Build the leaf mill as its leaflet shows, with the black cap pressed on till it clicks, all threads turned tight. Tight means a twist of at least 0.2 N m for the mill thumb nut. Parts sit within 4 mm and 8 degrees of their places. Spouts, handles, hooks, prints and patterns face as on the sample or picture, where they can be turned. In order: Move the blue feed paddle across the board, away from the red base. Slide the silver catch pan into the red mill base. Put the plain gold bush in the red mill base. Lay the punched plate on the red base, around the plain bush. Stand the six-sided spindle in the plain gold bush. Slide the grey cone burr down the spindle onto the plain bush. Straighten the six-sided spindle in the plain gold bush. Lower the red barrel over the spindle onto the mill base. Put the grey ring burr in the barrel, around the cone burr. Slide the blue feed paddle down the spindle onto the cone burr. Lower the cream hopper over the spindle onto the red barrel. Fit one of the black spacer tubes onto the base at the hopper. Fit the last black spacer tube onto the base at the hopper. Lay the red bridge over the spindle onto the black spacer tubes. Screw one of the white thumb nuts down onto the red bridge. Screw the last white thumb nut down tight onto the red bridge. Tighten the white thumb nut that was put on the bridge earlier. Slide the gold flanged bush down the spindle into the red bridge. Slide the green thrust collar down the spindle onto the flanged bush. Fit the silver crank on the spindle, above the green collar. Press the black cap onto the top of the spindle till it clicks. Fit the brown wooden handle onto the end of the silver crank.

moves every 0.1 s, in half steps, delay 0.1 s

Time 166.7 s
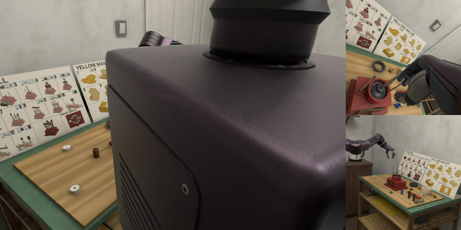C526 R468558426493598516461483590018t508518604i518550606m503548605r489554602l477562592e545535385

B502481518
B503475525
B504469532
B505464537
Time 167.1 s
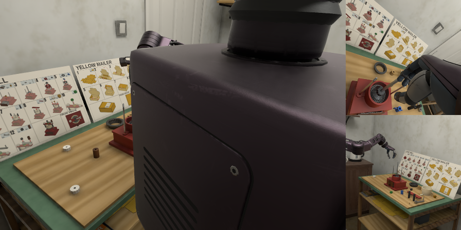C526 R466558428492598516456483588018t508518604i518550606m503548605r489554602l477562592e545535390

B506458542
B507454547
B508449552
B509445556
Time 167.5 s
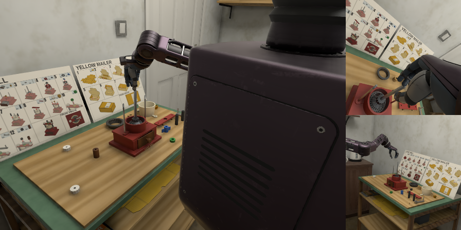C526 R461558431490598514446483582018t508518604i518550606m503548605r489554602l477562592e544535404

B510442559
B511439562
B511437564
B511436566
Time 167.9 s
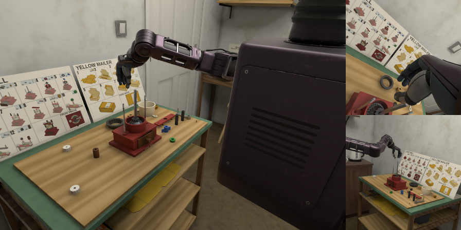C526 R453558436488598512432483571018t508518604i518550606m503548605r489554602l477562592e539535423

B511435567
B511434567
B511435566
B511436565
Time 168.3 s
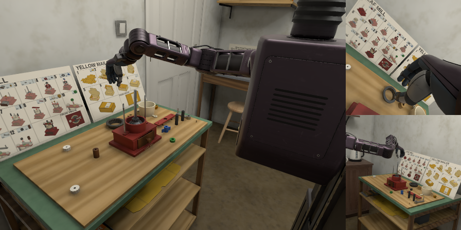C526 R443558439486598510419483556018t508518604i518550606m503548605r489554602l477562592e530535444

B511438563
B510440562
B509443559
B509446555
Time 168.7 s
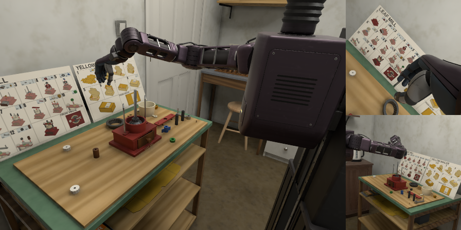C526 R433558440484598507410483540018t508518604i518550606m503548605r489554602l477562592e518535461

B508449551
B507455546
B506460541
B505465536
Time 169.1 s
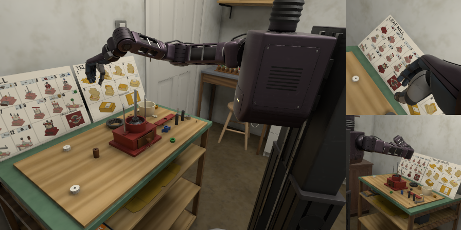C526 R424558439483598504405483526018t508518604i518550606m503548605r489554602l477562592e505535473

B504470530
B503476524
B502482518
B501489511
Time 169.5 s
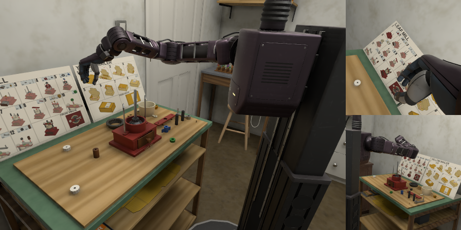C526 R420558438483598503403483517018t508518604i518550606m503548605r489554602l477562592e497535480

B501495505
hold
hold
hold
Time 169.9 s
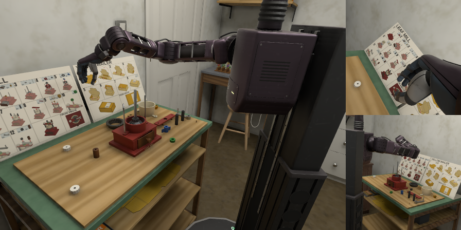C526 R419558438483598502403483514018t508518604i518550606m503548605r489554602l477562592e495535481

hold
hold
hold
hold
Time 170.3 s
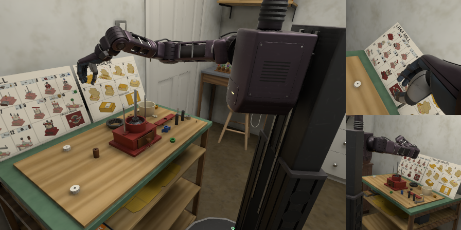C526 R419558438483598502403483515018t508518604i518550606m503548605r489554602l477562592e495535481

R503500503500492497500t505505501i500506500m500508501r500502500l500496500e505492510
R506504508500484494500e513478525
R508512518499476492500t504504500m500506500e518476531
R511522520500470487500e519482530
R510528522500466484500e518488526
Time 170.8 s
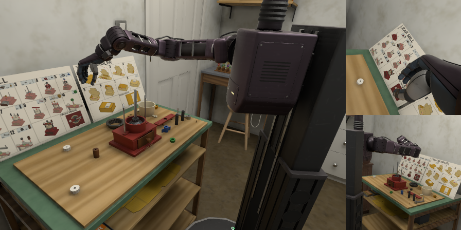C526 R419559440486599501401486505020t512522605i518555606m503555606r489556602l477558592e497532485

R510532519500464484500
R510530519502464486500
R510532519505462485500
R510532519505462485500
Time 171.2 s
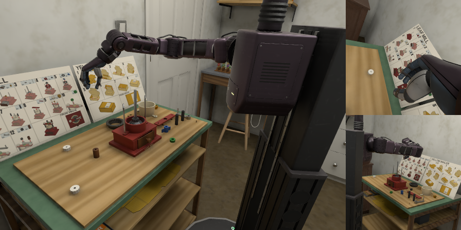C526 R421565444497600499402497481020t513523604i518556606m503555605r489556602l477558592e500531489

R508532518505464485500
R510532516506464487500
R510532516508464488500
R511532518509464487500
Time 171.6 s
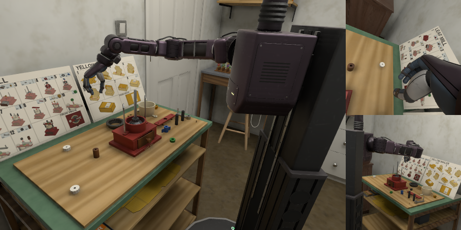C526 R423572448506600503410507457020t513523604i518556606m503555605r489556602l477558592e500533488

R510532516509464487500
R511532515510462488500
R511534515512462489500
R511534515512464489500
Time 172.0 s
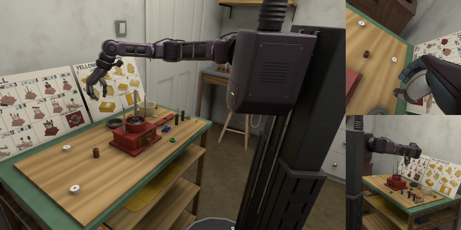C526 R425579452514598511425518437020t513523604i518556606m503555605r489556602l477558592e498535486

R511534515512464489500e483496477
R510532516512464492500e487492481
R510532516514462493500e487488481
R511534515514464493500e486494480
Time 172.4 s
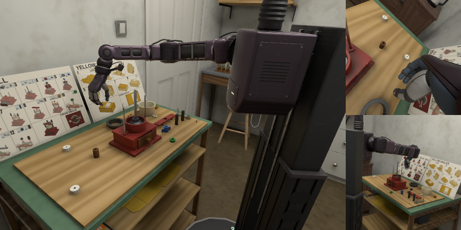C526 R427586456516596523444528422020t513523604i518556606m503555605r489556602l477558592e495535481

R511532515514464493500e484494478
R511534515515464495500e484498478
R512534513515462495500e489498480
R512534513517464496500e493500483
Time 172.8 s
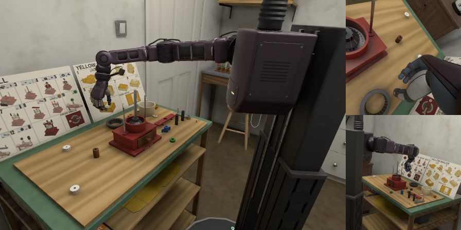C526 R429593460513593535467538413020t513523604i518556606m503555605r489556602l477558592e492534477

R512534513515464497500e489506485
R511536515515464497500
R512536513515464497500
R512534510516466500500
